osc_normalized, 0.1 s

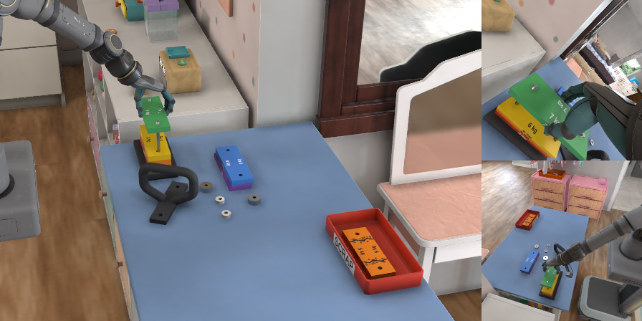R 476 270 145, 0 0 -100, 100 -1 0, 49, tips 13 10 105, 20 72 105, 6 72 105. Base. Camera 209 -1489 1081, 23 82 -52, 96 -26 2

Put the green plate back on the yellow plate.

[0.000, 0.000, -0.062, 0.000, 0.000, 0.000, 0.15, 0.000, 0.000, 0.000, 0.000, 0.000, 0.000, 0.000, 0.000, 0.000, 0.000, 0.000, 0.000]
